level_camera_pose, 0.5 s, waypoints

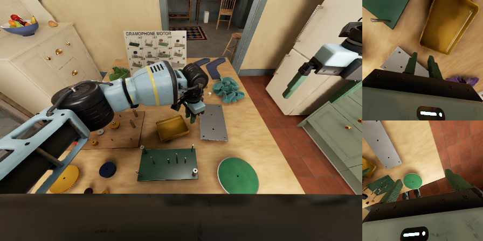R 363 223 263, 1 100 -1, 98 -1 -17, 110. L 42 430 350, -1 100 1, -50 -1 87, 28. Base. Head 0 52. Camera 532, 0 79 62, 100 0 0
R591556316501600499598499483110 L510608338499600501450499587028 B500500500 E500500

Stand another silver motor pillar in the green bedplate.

B515497567
